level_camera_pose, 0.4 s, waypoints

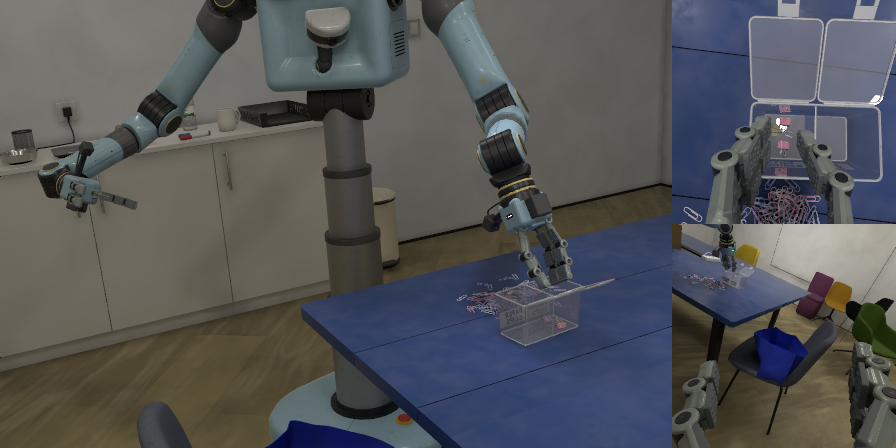R -506 353 1537, 72 10 -69, -61 -38 -69, 104. L 317 468 1178, 25 87 -43, -87 1 -49, 25. Camera 548, -2 28 96, 100 9 0
R374588634572510431439462431104 L579617544525587457413501451025

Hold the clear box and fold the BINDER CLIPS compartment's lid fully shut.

L574611541524587457412501452030
